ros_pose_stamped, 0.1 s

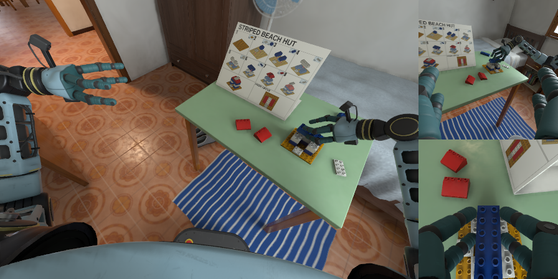R 528 -321 818, 50 55 -67, 75 -66 1, 25, tips 19 -21 131, 19 21 131, -19 22 131, -19 -22 131. L 431 280 1030, 29 -95 -13, -93 -31 21, 112, tips 19 66 131, 19 -66 131, -19 -66 131, -19 66 131. Base. Camera 124 9 1260, 58 7 -81, 12 -99 0
right_pose: {position: {x: 0.5276, y: -0.3213, z: 0.8175}, orientation: {x: -0.832, y: -0.378, z: -0.372, w: 0.162}}
right_gripper: {position: 0.0254}
right_thumb: {thumb_x: 0.0186, thumb_y: -0.0209, thumb_z: 0.1313}
right_index: {index_x: 0.0186, index_y: 0.0207, index_z: 0.1311}
right_middle: {middle_x: -0.0186, middle_y: 0.0222, middle_z: 0.1309}
right_ring: {ring_x: -0.0186, ring_y: -0.0220, ring_z: 0.1310}
left_pose: {position: {x: 0.4309, y: 0.2803, z: 1.0301}, orientation: {x: 0.647, y: -0.382, z: 0.485, w: 0.448}}
left_gripper: {position: 0.1117}
left_thumb: {thumb_x: 0.0186, thumb_y: 0.0661, thumb_z: 0.1310}
left_index: {index_x: 0.0186, index_y: -0.0661, index_z: 0.1310}
left_middle: {middle_x: -0.0186, middle_y: -0.0661, middle_z: 0.1310}
left_ring: {ring_x: -0.0186, ring_y: 0.0662, ring_z: 0.1310}
base: {forward: 0.0000, left: 0.0000, turn_left: 0.000}

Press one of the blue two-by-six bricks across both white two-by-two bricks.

right_pose: {position: {x: 0.5165, y: -0.3163, z: 0.8079}, orientation: {x: -0.822, y: -0.400, z: -0.364, w: 0.178}}
right_gripper: {position: 0.0255}
right_thumb: {thumb_x: 0.0186, thumb_y: -0.0206, thumb_z: 0.1315}
right_index: {index_x: 0.0186, index_y: 0.0209, index_z: 0.1311}
right_middle: {middle_x: -0.0186, middle_y: 0.0162, middle_z: 0.1299}
right_ring: {ring_x: -0.0186, ring_y: -0.0173, ring_z: 0.1296}
left_pose: {position: {x: 0.4311, y: 0.2804, z: 1.0300}, orientation: {x: 0.647, y: -0.382, z: 0.485, w: 0.448}}
base: {forward: -0.0001, left: 0.0000, turn_left: 0.000}
